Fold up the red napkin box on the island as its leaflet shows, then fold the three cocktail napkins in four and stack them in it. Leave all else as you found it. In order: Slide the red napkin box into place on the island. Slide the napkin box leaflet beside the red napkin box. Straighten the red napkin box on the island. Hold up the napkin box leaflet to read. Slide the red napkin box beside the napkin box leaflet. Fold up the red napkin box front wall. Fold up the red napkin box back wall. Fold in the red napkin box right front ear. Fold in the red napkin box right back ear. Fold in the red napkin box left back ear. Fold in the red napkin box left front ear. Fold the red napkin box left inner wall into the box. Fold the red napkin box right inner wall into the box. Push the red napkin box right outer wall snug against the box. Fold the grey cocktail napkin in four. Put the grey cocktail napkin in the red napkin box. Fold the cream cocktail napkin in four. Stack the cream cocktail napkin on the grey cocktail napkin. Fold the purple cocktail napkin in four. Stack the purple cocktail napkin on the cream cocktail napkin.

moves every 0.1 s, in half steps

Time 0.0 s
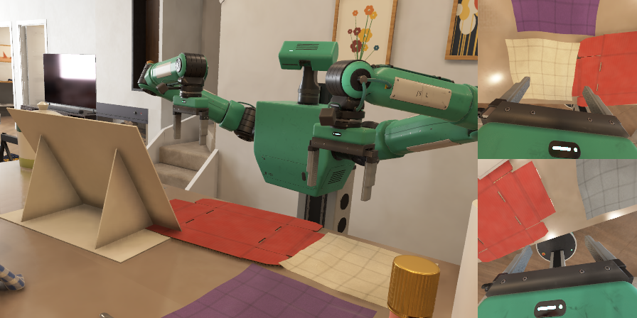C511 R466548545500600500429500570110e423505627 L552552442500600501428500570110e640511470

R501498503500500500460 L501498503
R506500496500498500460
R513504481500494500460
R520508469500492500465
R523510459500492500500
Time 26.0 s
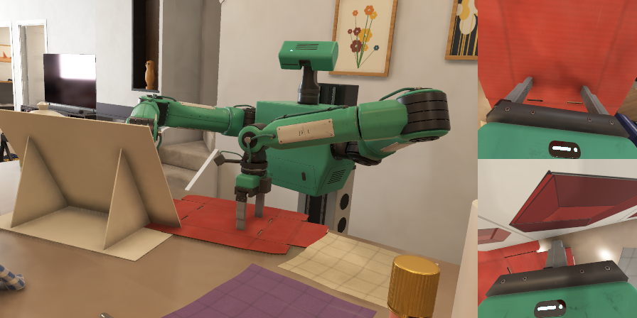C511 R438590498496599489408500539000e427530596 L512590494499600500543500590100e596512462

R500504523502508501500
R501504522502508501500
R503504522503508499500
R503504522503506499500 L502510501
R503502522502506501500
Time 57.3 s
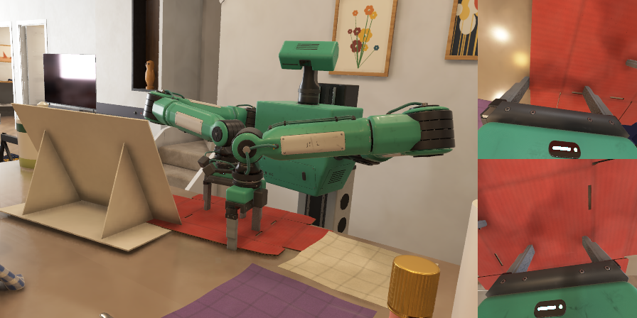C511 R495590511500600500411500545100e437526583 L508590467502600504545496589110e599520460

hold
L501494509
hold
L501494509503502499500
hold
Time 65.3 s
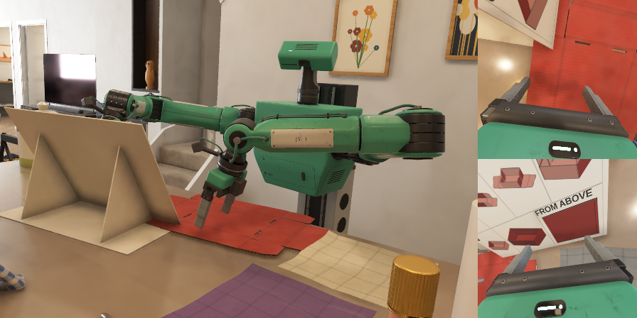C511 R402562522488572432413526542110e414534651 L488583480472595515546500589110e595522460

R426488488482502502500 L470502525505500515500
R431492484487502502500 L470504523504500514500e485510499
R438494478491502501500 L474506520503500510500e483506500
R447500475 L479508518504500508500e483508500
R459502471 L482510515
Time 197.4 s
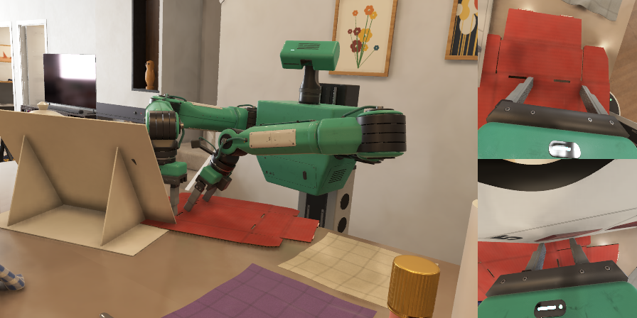C511 R458584488503600499406503533050e439530579 L474589522454587518538500593098e576524462

hold
hold
L506552524
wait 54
R483524477
hold
hold
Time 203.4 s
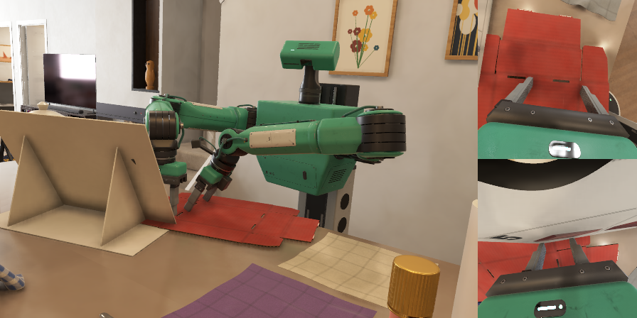C511 R458584488503600499406503533050e439530579 L474589522454587518538501593099e576524462

hold
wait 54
R489520490 L505552517
R494516500 L502552511
R499510510496506505500 L500552506503504492500
R502500518 L500552500
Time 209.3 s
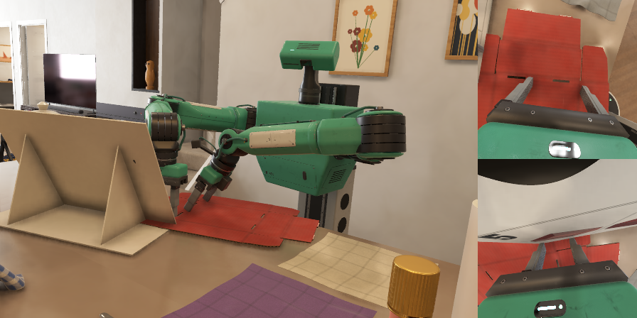C511 R458586489501600497406502535050e437530581 L474589522454587519538500593099e576524462

R506492525499502502500 L498552495
R507490528500500500500 L495550490
R508492526501500498500 L496540488
R508492524 L495528490
R508492524 L495518490
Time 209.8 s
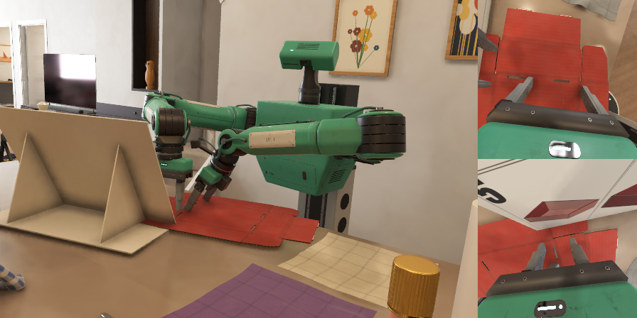C511 R460583497501600497406502535050e434528587 L474589522455587519538499592098e576525462

R510490527503498499500 L496506494
R513488530 L500494500
R513490528501498498500 L501486503
R508494518 L501486504
hold
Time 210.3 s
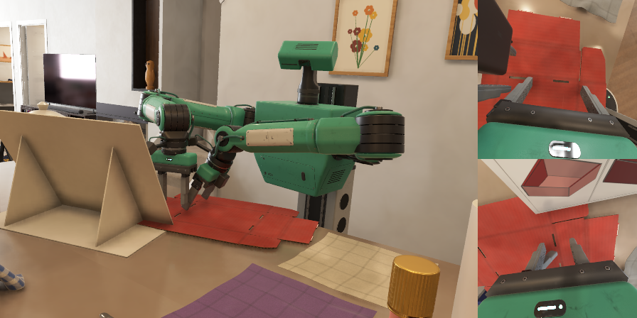C511 R462581502502600498406503534050e431526591 L473587520457588520539498592100e576524462

R501500503 L501498503
L502500501
hold
hold
R501500504 L501502504
hold
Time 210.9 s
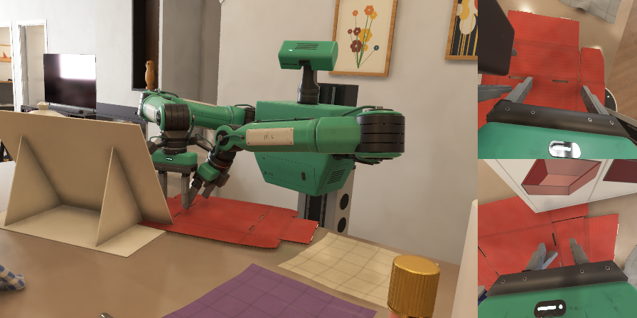C511 R462581503502600498406503534050e431526591 L474586520457588520539498592100e576524463

R501500504
L501502503
hold
hold
R477500511
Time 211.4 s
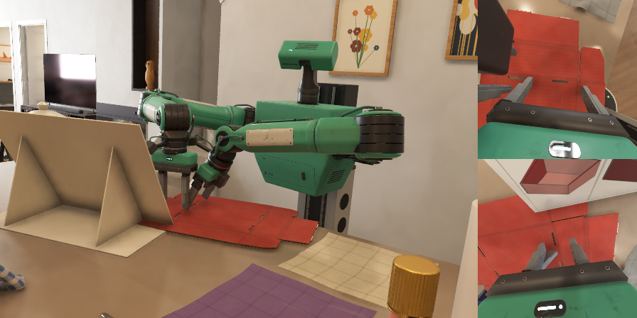C511 R462581503502600498406503534050e430526592 L474587521457588520539498592100e576524463

R450500520
R437500527
R438500525 L497500501
R439498523 L492498497499498502500e492496504
R441498523 L487498495499494502500
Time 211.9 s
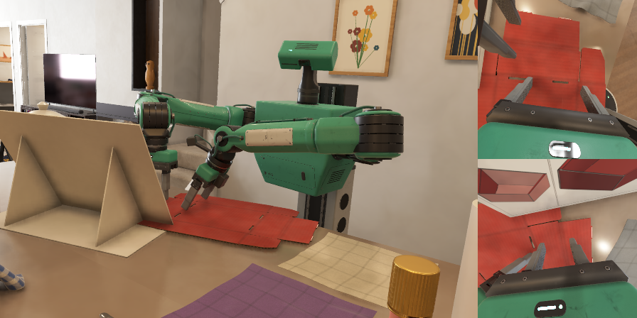C511 R447581508502600498406503534050e425527600 L473587520457588520539498592100e575523463

R441500523 L479498493499494502500
R445500523 L475500493499494504500
R465500515 L474500491499494504500
L476502489499494504500
L481504493
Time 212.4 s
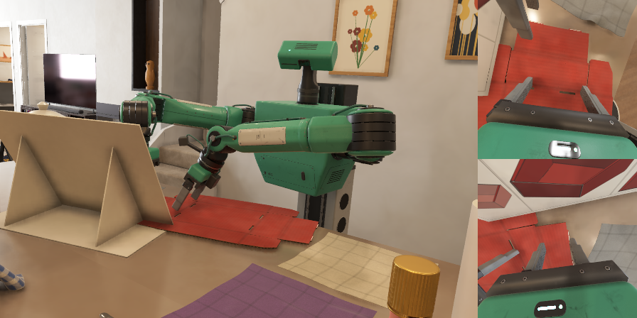C511 R436581512502600498406503534050e423528605 L466587518453587517533500594100e572523464

L487506495499498502500
L492504497
hold
hold
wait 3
R502496501 L502496501
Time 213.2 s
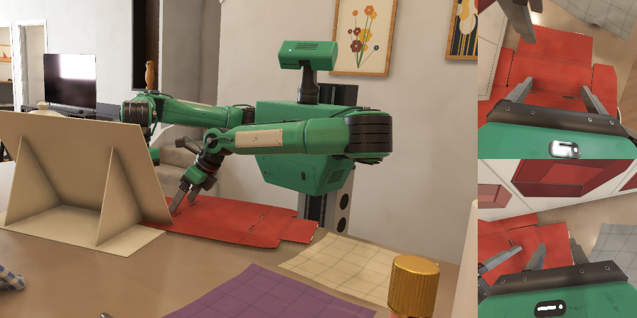C511 R436581512502600498406503534050e423528605 L464588517453587516533500595100e570524464

hold
hold
hold
L502502501
L502508501
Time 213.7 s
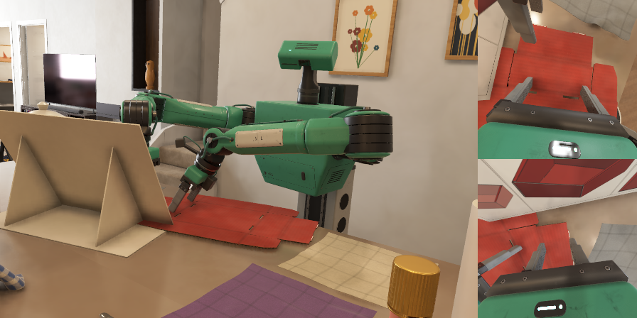C511 R436581512502600498406503534050e423528605 L464588517453587516533500595100e571524464

L502512501
L501514503
L501520503
L501524503
L501526503
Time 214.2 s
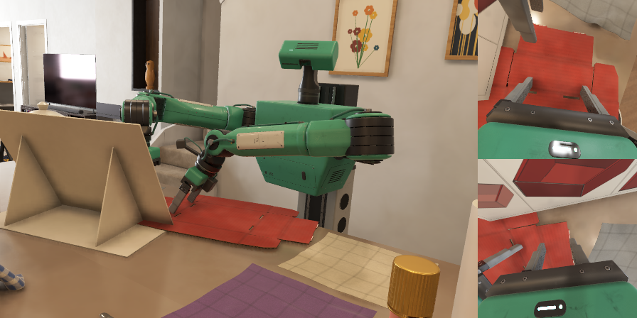C511 R437580512502600498406503534050e423528605 L464589517451586516533500595100e571525464

L501528503
L501530503
hold
hold
L501532503
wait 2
L503530503
L508530507498502495500
L514530509498504495500
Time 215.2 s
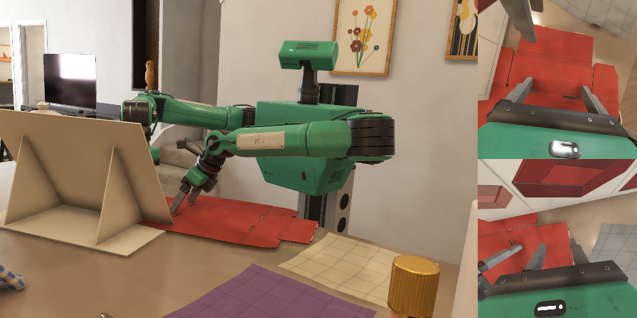C511 R436581512502600498406503534050e423528605 L464589517451585517533500595100e571526463

L519530513498506495500
L524530515498508495500
L526530516498508493500
L524530515498508493500
L524528515498508493500
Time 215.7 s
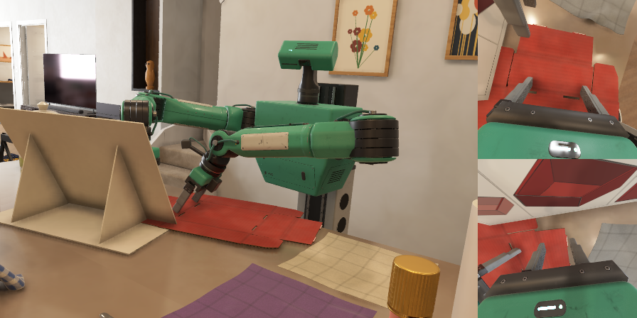C511 R436581512502600498406503534050e423528605 L467589518451585519536500593100e573526463

L524530515498508495500
L524530515498508495500
L524530515498508493500
L524530515496508492500
L522530514496508492500
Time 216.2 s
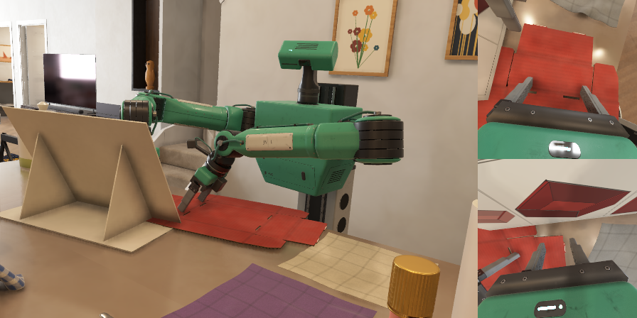C511 R436581512502600498406503534050e423528605 L471589521452585520539500592100e576526462

L523530513498508493500
L519530511
L511528506
L505530504
L505530504498502495500
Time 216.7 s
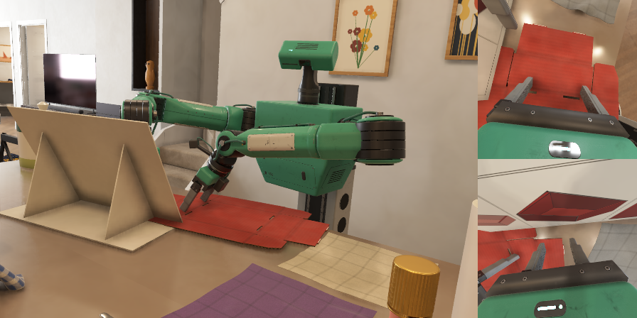C511 R437580512502600498406503534050e423528605 L472589521452585521541500591100e576527462

hold
hold
hold
R510500495500502500500
R520500490499504502500
R531502485499504504500e510490484
